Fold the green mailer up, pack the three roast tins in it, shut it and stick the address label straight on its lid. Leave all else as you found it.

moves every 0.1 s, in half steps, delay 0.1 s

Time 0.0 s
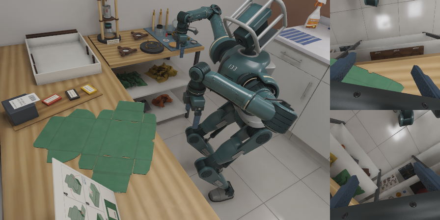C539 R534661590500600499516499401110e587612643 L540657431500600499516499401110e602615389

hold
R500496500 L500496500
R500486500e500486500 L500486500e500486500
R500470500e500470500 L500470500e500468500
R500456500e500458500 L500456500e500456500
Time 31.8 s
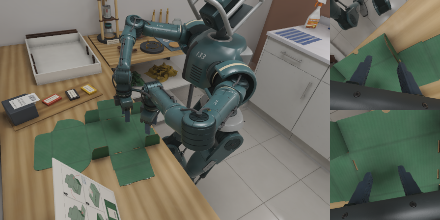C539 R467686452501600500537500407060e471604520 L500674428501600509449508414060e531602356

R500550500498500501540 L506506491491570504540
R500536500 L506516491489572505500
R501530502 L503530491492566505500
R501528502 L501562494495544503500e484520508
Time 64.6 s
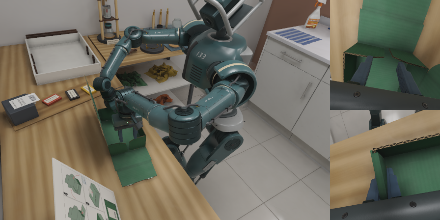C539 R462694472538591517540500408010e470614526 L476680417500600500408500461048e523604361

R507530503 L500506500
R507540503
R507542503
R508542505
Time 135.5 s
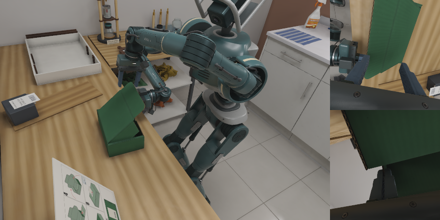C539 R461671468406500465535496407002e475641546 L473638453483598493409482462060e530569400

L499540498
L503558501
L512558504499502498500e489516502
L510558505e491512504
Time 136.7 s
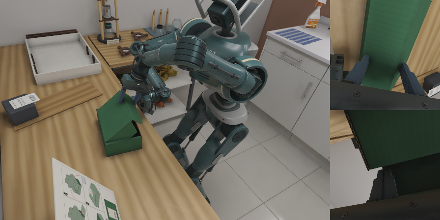C539 R460672469406501466534497406002e475641546 L470661452466593486414463465061e525574404

L535470513518500458500
L528474510526500440500
L516486506519500459500
hold
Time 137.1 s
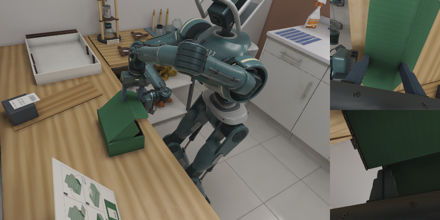C539 R461672468407501464536496407002e475641546 L476656454489599495408488462061e525577400

L507500503501502497500
hold
L503502501
R497500499500502500512 L503502501501500497500
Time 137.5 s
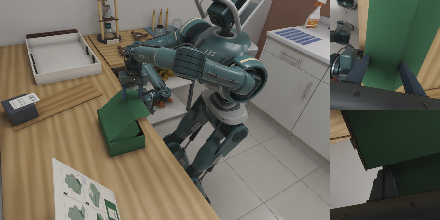C539 R461672469407500464536496407002e475641546 L477656455494600498408494462061e525578399

hold
hold
R499500498
R512498504e504510507
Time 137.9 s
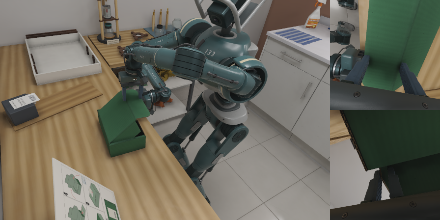C539 R461672469406500465535496407014e475641546 L477656455495600498408495462060e524579399

R541496516e515532516
R556494523500498500500e521542522
R536496515e514526515 Le502494503
R510498505
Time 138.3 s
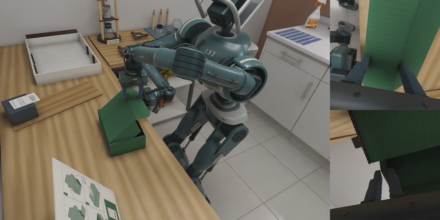C539 R469671472407500464536496407014e478647549 L477656455496600498408495462060e525578399

hold
hold
hold
R482498528515498476500e503486560
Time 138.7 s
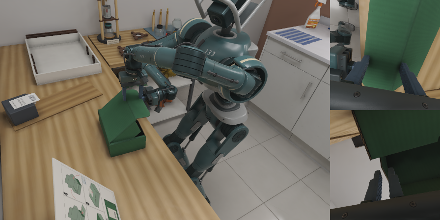C539 R469671472407500464536496407014e478647549 L477656455496600498407495462060e525578399

R467496552532494453500
R452496548542488447500
R445498526547482451500
R455500522551478453500e494400557
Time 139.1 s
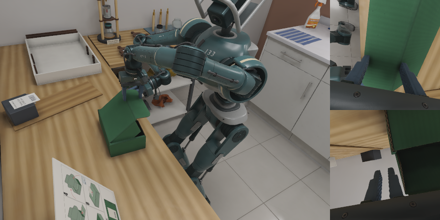C539 R461670480414536463541506409014e478639565 L477656455496600498408495462060e525578399

R473502532553476456500e499408546
R478504533552472459500e502414532
R478504524549468461500e501428516
R478502510544458465500e499444506
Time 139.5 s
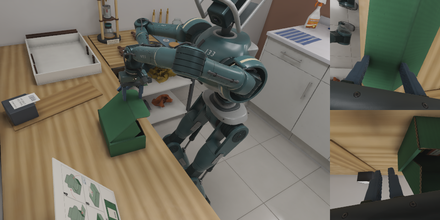C539 R454670486440575471564522426014e477616575 L477656455496600498408495462060e525578399

R482502498537448469500
R488504489530442473500
R492504484524436475500
R495504482520434475500
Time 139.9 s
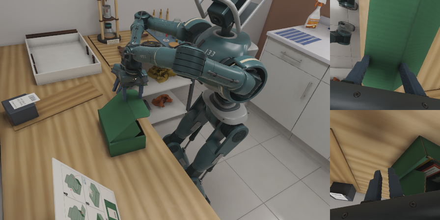C539 R451670485465589472588520457014e477610575 L477656455496600498408495462060e525578399

R498504478516432477500
R504506469507432478500
R508510461499432479500
R517516449486434483500
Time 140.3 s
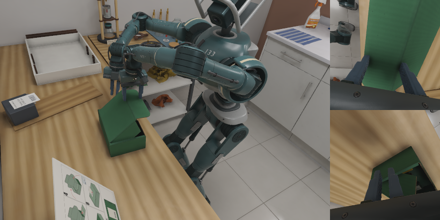C539 R450671478499595469599505510014e474611566 L477656455496600498408495462060e525578399

R524520442477440484500
R518526462482462490500
R507534486e498516489
R502540499e500512496
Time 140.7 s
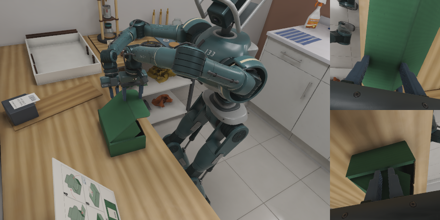C539 R454676470516591461593500537014e472617561 L477656455496600498407495462060e525578399

R500538500500500500500
R500526500
hold
hold
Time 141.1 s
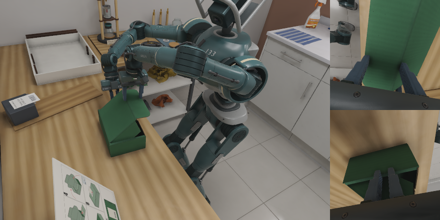C539 R454679470516590460593500538014e472619561 L477656455495600498408495462060e525578399

L506520506486498530500
L514536510474496560500
L515540512471498569500
L497534502476500558500
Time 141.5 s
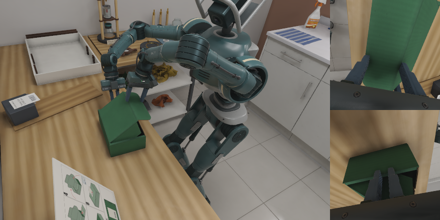C539 R454679470517590459593500538014e472619561 L479660456469594486414466463060e526572404

L477530494485500539500e486488559
L461526485499498503500
L450526478512498471500
L447526477520500454500
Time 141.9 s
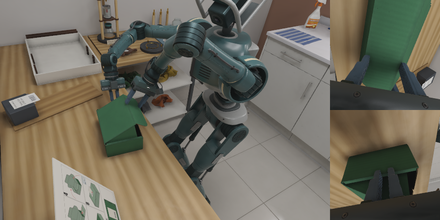C539 R453679470516590459593501537014e472619561 L474666454457588480419453465061e524570412

L460524483521500458500
L483520492
L499522498503500498497
L509524503497500509496
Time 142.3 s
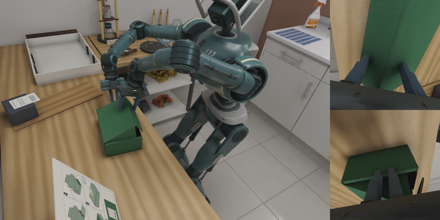C539 R453679470515590459593501537014e472619561 L471670453473596489412471463059e522577406

L520522509500500500500e498496511
L540508517512498471500
L550500522522498453500
L544504519519500456503
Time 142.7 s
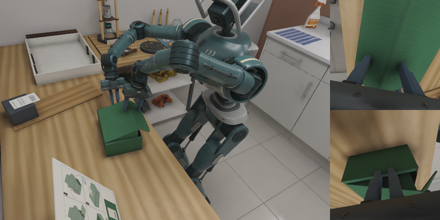C539 R453679470515590459593501537014e472619561 L477672455483598492410481461057e521578406

L529518512513502472500
L516536506506500487500
L508542505e489520505
L504528502e493508507
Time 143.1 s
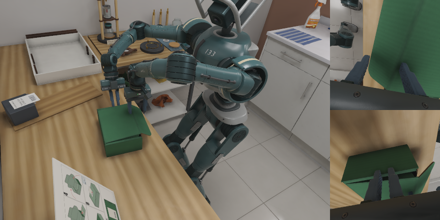C539 R453679470515590459593501537014e472619561 L483678458499600500408499461060e519586403

Le498502501
hold
hold
R504526502 L501490497500506500500
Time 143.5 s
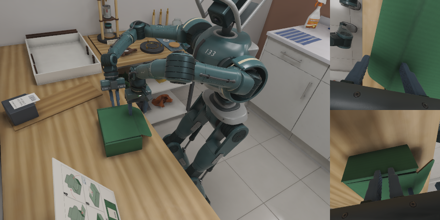C539 R453679470515590459593501537014e472619561 L483678458499600499408498460060e519586403

R504530502 L501474494499510506500
R504534502 L496460493495508515500
R506536501 L491460494493504519500e520452509
L492474498495502515500e514464510
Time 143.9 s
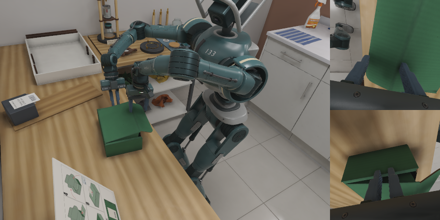C539 R453679470515590459593501537014e472619561 L483671457489599496407489466060e522579403

hold
hold
L496502498
hold
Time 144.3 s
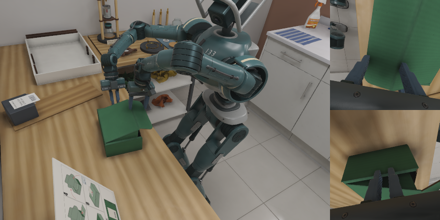C539 R453680470515590458593501537014e472619561 L482670457487599495407486466060e523577403

hold
L494502499
L492504498
hold
L496502498
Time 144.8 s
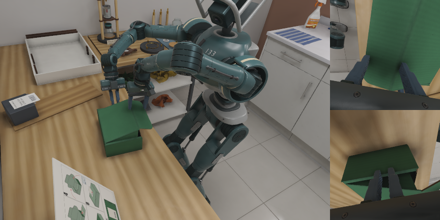C539 R453680470515590458593501537014e472619561 L482670457487599496407486466060e523578403

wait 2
R504538502 L504492502494498513522
R504542502 L510486505488498529500
L517492508486500538500
L517506508487500535500
